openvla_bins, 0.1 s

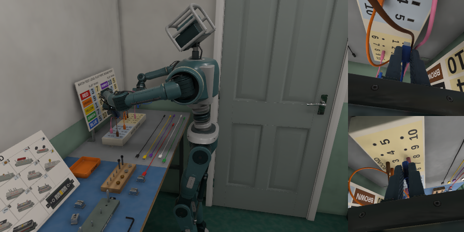R -267 -87 1874, -11 97 -20, 98 7 -19, 10. L -375 -9 1649, 11 59 80, -98 -7 19, 15. Base. Camera 711, 0 -93 -36

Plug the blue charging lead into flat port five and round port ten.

128 135 131 128 128 128 0 128 136 131 128 128 128 0 128 128 128
